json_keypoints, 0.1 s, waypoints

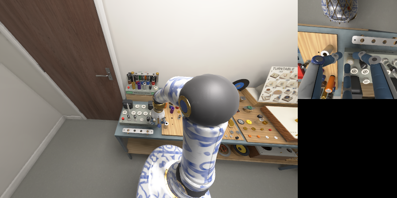R 370 119 989, 1 1 -100, 44 90 1, 31, tips 0 -23 147, 20 12 147, -20 11 146. Base. Head 3 48. Camera 18 155 1613, 67 4 -74, 5 -100 0
{"arm": {"points": [369.4, 118.6, 1109.1, 359.3, 96.6, 988.9, 381.7, 142.1, 989.4], "thumb": [0.0, -23.4, 146.7], "index": [20.1, 11.9, 146.5], "middle": [-20.2, 11.4, 146.3]}, "base": [0.0, 0.0, 0.000], "head": [0.055, 0.837]}

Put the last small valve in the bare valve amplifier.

{"arm": {"points": [379.2, 66.1, 1101.9, 366.8, 43.7, 982.0, 391.9, 87.8, 981.9], "index": [20.2, 12.0, 146.5], "middle": [-20.3, 11.4, 146.3]}, "base": [0.1, 0.2, 0.001], "head": [0.058, 0.838]}
